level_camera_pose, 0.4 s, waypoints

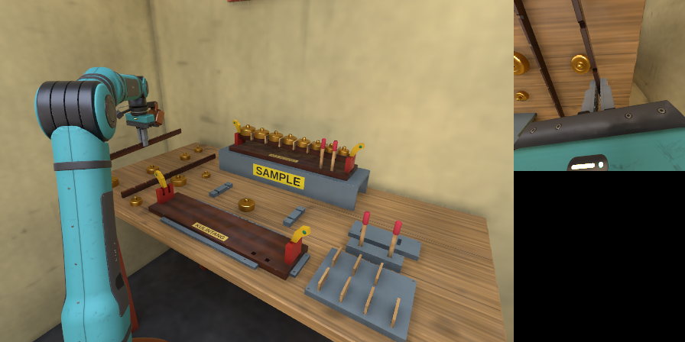R -467 362 1083, 0 100 0, -91 0 41, 6. Base. Camera 479, 1 41 91, 100 -1 0
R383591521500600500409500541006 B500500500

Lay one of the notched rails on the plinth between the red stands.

R410579491500600500400500503000
